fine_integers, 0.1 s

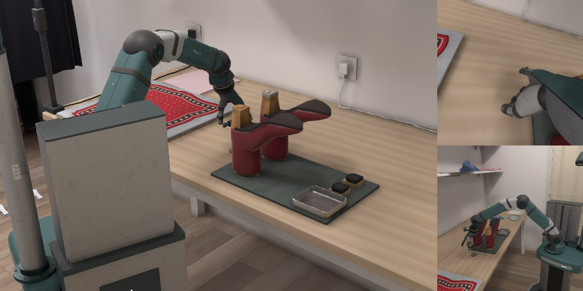R 417 -525 97, 32 31 -90, -10 -93 -35, 41, tips 15 42 124, 27 143 97, 4 53 125. Base. Camera -1163 276 852, 81 -40 -43, -46 -89 -4
41736,-52503,9666,-27578,2265,-4224,4117,1513,4213,12410,2719,14350,9684,421,5310,12533,0,0,0

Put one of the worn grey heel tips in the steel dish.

40778,-52893,9042,-28399,352,-3704,4157,1518,4194,12444,2723,14346,9689,422,5374,12523,15,0,0
